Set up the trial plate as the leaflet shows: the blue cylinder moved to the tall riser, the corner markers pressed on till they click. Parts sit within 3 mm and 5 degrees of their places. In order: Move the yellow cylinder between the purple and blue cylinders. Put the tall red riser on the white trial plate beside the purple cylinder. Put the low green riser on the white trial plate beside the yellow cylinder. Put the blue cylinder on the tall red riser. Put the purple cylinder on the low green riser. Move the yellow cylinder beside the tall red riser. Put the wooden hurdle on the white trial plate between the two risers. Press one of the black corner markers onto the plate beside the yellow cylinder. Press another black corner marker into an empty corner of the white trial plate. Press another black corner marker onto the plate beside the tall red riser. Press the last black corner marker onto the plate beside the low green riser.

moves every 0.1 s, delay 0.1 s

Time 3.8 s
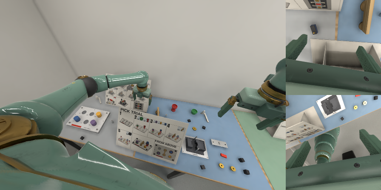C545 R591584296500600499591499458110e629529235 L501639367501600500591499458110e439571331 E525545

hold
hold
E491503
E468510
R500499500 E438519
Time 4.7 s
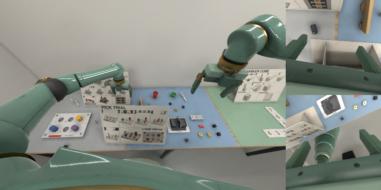C551 R567582321501600499599499487110e621527274 L460637361501600500599499487110e411569308 E507551

hold
hold
hold
hold
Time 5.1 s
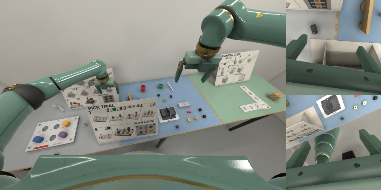C553 R555582329501600499600499500110e615526290 L443636355501600500600499500110e403569296 E500553

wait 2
R499499499
R496500498499501502500
R492502496498502504500
R487504494497504506500
R481504492495506509500e500508502
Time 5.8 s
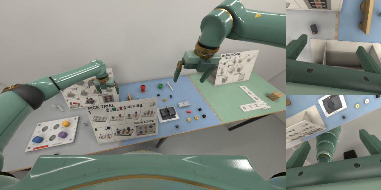C553 R553582328498600498600502498110e615527290 L443636355501600500600499500110e402569296 E500553

R476504489493508512500e501508501
R471503487490510515500e500511502
R466501485488513517500e501516502
R462498483485515519500e502520501
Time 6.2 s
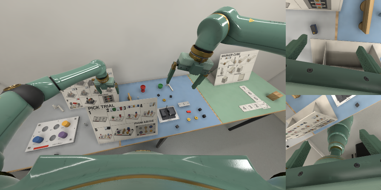C553 R543584324480597489597518485110e614532291 L443637355501600500600499500110e403569296 E500553

R459494482482518521500e502523500
R457487483478520523500e501525500
R457480485473523524500e502526498
R458474490468525524500e500530498
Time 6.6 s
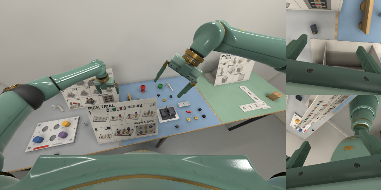C553 R525582317448582475581537454110e614541292 L443637355501600500600499500110e403569296 E500553

R461465497464527525500e500530496
R466459506459529526500e501530494
R474454519454530526500
R484453533450531526500
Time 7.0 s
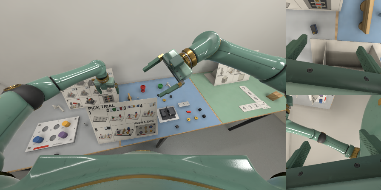C553 R508568315414541470541522412110e614553291 L443637355501600500600499500110e403569296 E500553

R495456546449531527500
R507463557450531526500
R519472564450530526500
R529483566451529526500
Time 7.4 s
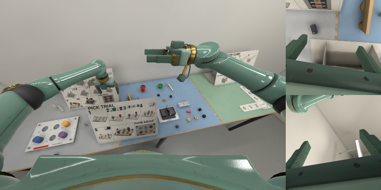C553 R505550334400494503500458409110e615564287 L443637355501600500600499500110e402569296 E500553

R538495567452529526500
R545507564453528526500
R552519558454528527500
R556531550455528528500
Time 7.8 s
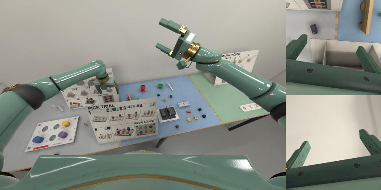C553 R520547362419479555498408462110e616569283 L443637355501600500600499500110e402569296 E500553

R558542541456528528500e500514489
R559551531457528528500e501511490
R560557520459529527500
R561564509460530525500
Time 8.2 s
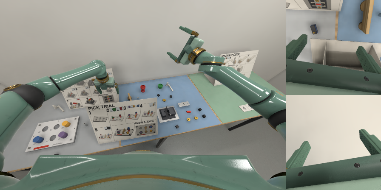C553 R545564381454501589535408520110e617575278 L443637355501600500600499500110e403569296 E500553

R563568500462531523500
R566572491463533520500
R573578481463535518500e500512488
R583585470461537516500e500514485
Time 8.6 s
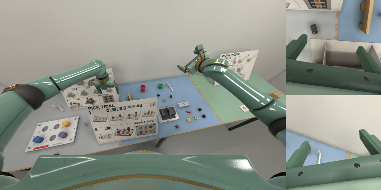C553 R572593381489544589576446536110e618579273 L443637355501600500600499500110e403569296 E500553

R586586458462536515500e501512485
R580578451466532513500e501510485
R568566448471527511500e501509486
R555554448475523510500e501507488
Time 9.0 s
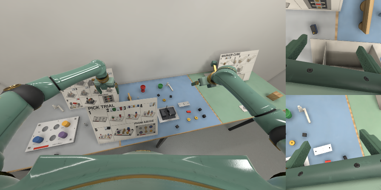C553 R607628365512584553598480509110e618584266 L443637355501600500600499500110e402569296 E500553

R544545449478520509500e501506490
R536538451481517509500e500505491
R528531456484515508500e500504492
R522524461487512507500e501503493
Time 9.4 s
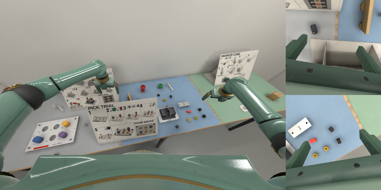C553 R627648343509598519598494483110e619587261 L443637355501600500600499500110e403569296 E500553

R516519467490510506500e501503494
R511513474492508505500e500502495
R507509482494505503500
R504505490497503501500
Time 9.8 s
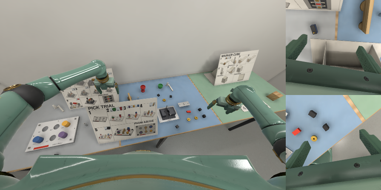C553 R635657329501600503595500468110e619588258 L443637355501600500600499500110e402569296 E500553

R501502496
hold
hold
B501502502
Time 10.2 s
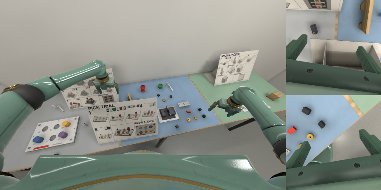C553 R636658326500600500594500466110e619589257 L443637355501600500600499500110e403569296 E500553

B503509511
B507520523
R497498500499500500500 B511531536
R496497501 B514541547
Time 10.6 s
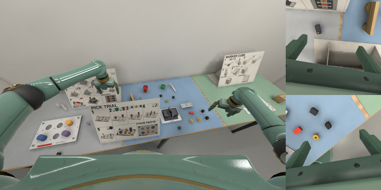C553 R635659327500600501594500466110e618589258 L443636355500600500600500500110e401569297 E500553

B516549556
B518555563
B519559568
B519562570
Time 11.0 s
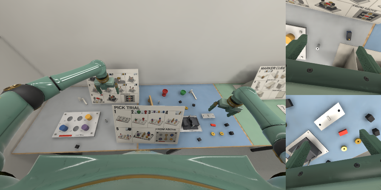C553 R636658326500600500594500466110e619588258 L443637355500600500600500500110e402569296 E500553

B519561569
B519558566
B517553560
B515545552
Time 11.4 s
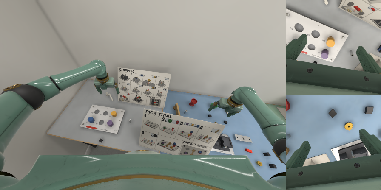C553 R636658326500600499594500466110e620588257 L444637355501600500600499500110e403569296 E500553

B512536542
B509526530
B506515517
hold
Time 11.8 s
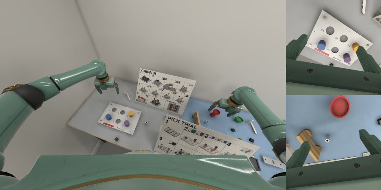C553 R636658326500600499594499466110e620588257 L444637355501600500600499500110e404569296 E500553

hold
hold
hold
R498499500
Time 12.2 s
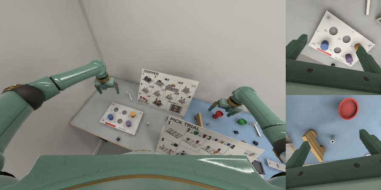C553 R636658326500600500594500466110e619588258 L443637355501600500600499500110e402569296 E500553

L499500500
hold
hold
hold
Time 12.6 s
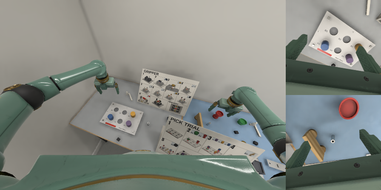C553 R636658326500600500594500466110e619588258 L443637355501600500600499500110e402569296 E500553

hold
L501501499
L511507495500502501500e506508500
L527519487499504502500e516521499
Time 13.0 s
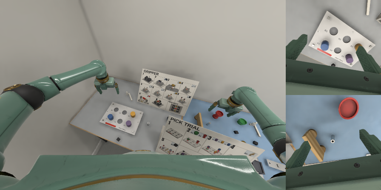C553 R636658326500600500594500466110e619588258 L443637355501600500600499500110e403569296 E500553

L544530478499505502500e526535495
L556535470500505501500e533544489
L560534465501504500500e537547483
L556528464501502499500e536543479
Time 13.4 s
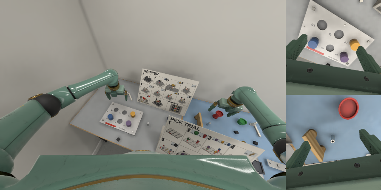C553 R636658326500600500594500466110e619588258 L461649346498600499600502493110e413583294 E500553

L544520469e530534479
L527512480501499499500e520522484
L513505491e509510492
hold
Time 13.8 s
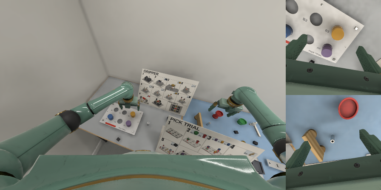C553 R636658326500600500594500466110e619588258 L480658334499600500600501492110e426597286 E500553

hold
hold
L500506500500500500490
L501514500500500500468
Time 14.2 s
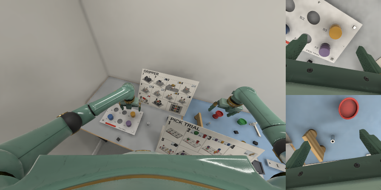C553 R636658326500600500594500466110e619588258 L481659334500600500600500493110e426598285 E500553

L502524500
L503531500500501500460
L503532500500501500460
L502529500500500499460
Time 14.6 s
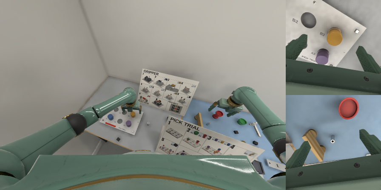C553 R636658326500600500594500466110e619588258 L482670334500600500600500492106e430600284 E500553

L501523500500500499475
L500516500
L500508500
hold
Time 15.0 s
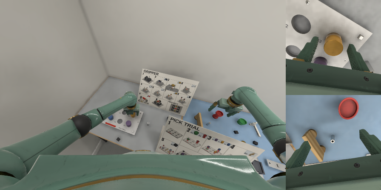C553 R636658326500600500594500466110e619588258 L482679334500600499600500492065e435601284 E500553

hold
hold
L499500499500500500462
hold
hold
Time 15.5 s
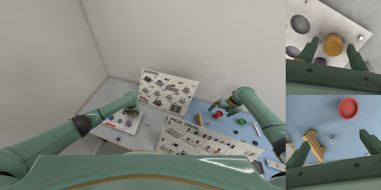C553 R636658326500600500594500466110e619588258 L482679334500600499600500492049e436601283 E500553

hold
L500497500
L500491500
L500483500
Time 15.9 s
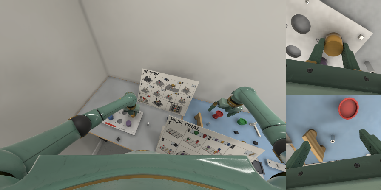C553 R636658326500600500594500466110e619588258 L482678334500600499600500492037e435601283 E500553

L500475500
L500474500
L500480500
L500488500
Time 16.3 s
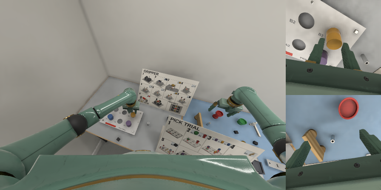C553 R636658326500600500594500466110e619588258 L482669334501600500600499492039e431600284 E500553

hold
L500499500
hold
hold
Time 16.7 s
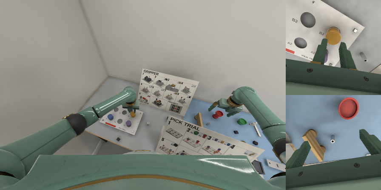C553 R636658326500600500594500466110e619588258 L482667334500600499600500492027e431600284 E500553

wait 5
L500501500500500500519
L500502500500500500538
L500502500
L499502500
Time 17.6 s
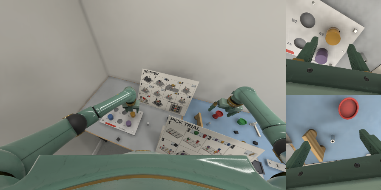C553 R636658326500600500594500466110e619588258 L482667334500600499600500492065e431600284 E500553

hold
hold
hold
L500505499
L500512499501499501500
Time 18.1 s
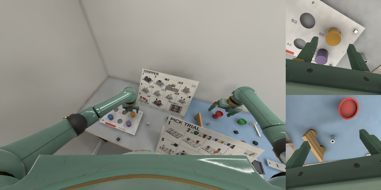C553 R636658326500600500594500466110e619588258 L482668334500600499600500492065e431600284 E500553

L500519499
L500522499
L500519499
L499514499
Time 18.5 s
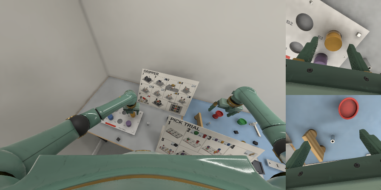C553 R636658326500600500594500466110e619588258 L482675334499600500600501493065e434601283 E500553

L500507499
hold
hold
L499500500500500500462
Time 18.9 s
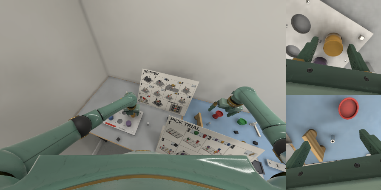C553 R636658326500600500594500466110e619588258 L482679334500600500600500493065e436602283 E500553

hold
L500499500
hold
L500498499
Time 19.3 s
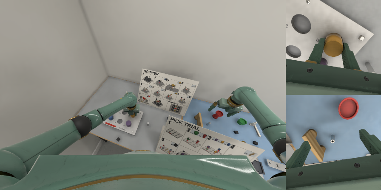C553 R636658326500600500594500466110e619588258 L482679334499600500600501493038e436602283 E500553

L500494500
L500488500
L500479500
L500473500
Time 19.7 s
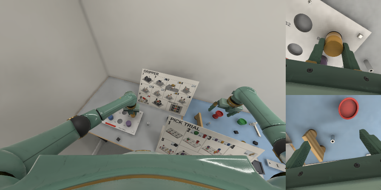C553 R636658326500600500594500466110e619588258 L482676334500600500600500493038e434602283 E500553

L500477500
L500485499
L500492500
L500497500
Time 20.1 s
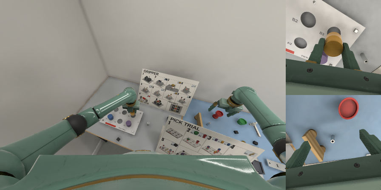C553 R636658326500600500594500466110e619588258 L482667334500600500600500493038e431601284 E500553

hold
hold
R504500501502500499492 L493498499500499500500
R509501502504500498473 L484497498500498500500
R515503504508500497500 L471494495500496500500
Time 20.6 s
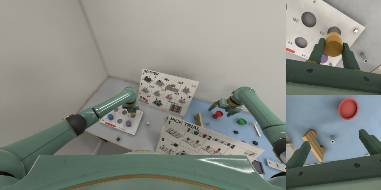C553 R636658327501600501594500466102e619588257 L481667334499600500600501493038e430600283 E500553

R521505506511500496492 L459492493500494500500e462497490
R525506507513500496500 L452491493500493500500e458494488
R525507507513500496500 L450491493499492500500e459492486
R519509505509500496500 L451491493499492500500
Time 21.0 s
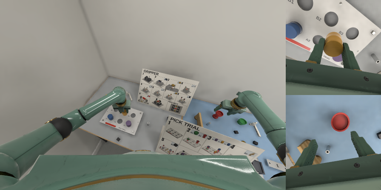C553 R645661329505599515594500466075e620589254 L465663331500600501600500501038e415599279 E500553

R511509503506500497500 L451491493500492500500
R505505502 L451492493500493500500
L455494494500494500500
L467500495499495500500
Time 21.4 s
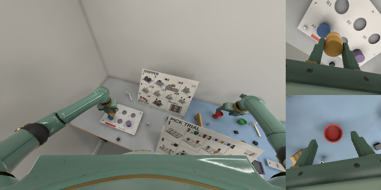C553 R651664331509597524594500466075e620590253 L443660328500600501599500513038e399595272 E500553

L481505497499497500500
L492505499500499501500
hold
hold
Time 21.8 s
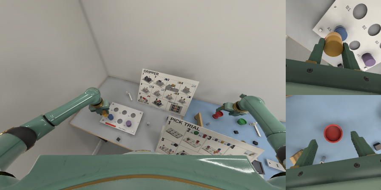C553 R651664331509597524594500466075e620590253 L434661327500600500598500518038e393593268 E500553

hold
R500505501
R500512503 L500499500
R500519504500499501500
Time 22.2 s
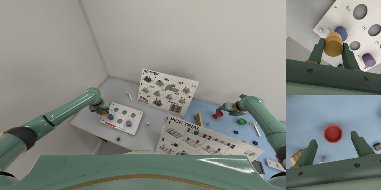C553 R651665331509597524594500467075e619590254 L434661327499600500598501518038e394593268 E500553

R500522504
R499519502
R499514500500500499500
R500507499
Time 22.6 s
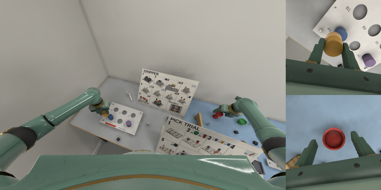C553 R651674332507597524595501467075e615592260 L434661327499600500598501518038e393593268 E500553

hold
hold
R500499500500500500462
hold
